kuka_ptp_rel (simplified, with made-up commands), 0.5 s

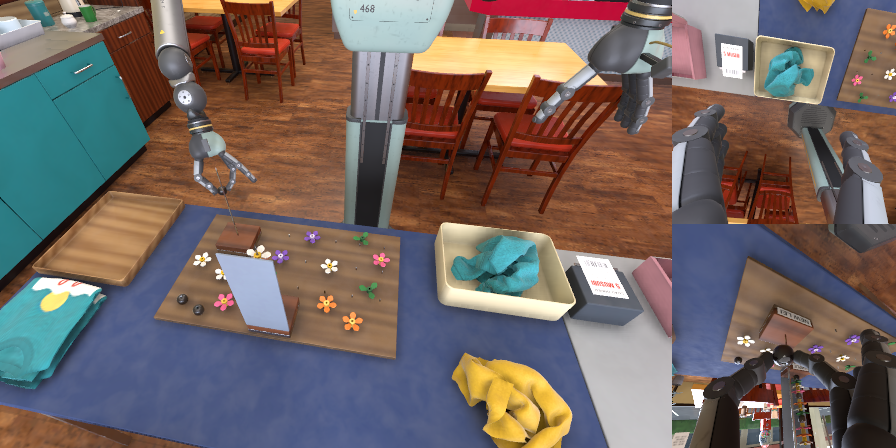R joints 72 96 -110 118 -27 -6 -18, 403 -424 157, 41 25 -88, -49 87 3, 20, tips 0 -20 145, 23 88 140, 0 17 147, -23 88 140. L joints -24 137 23 114 -62 34 -127, 468 354 439, 0 0 -100, 0 -100 0, 126, tips 0 76 145, 23 -74 147, 0 -74 147, -23 -74 147. Torso joints 887. Base. Camera 1045 -38 718, -69 -7 -72, -10 99 0

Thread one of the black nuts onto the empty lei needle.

R: PTP_REL {A1 10.83, A2 5.91, A3 12.87, A4 8.74, A5 -21.90, A6 3.46, A7 10.58}
R: GRIP(4.7)
L: PTP_REL {A1 -0.02, A2 0.04, A3 0.00, A4 -0.08, A5 -0.01, A6 0.06, A7 -0.05}
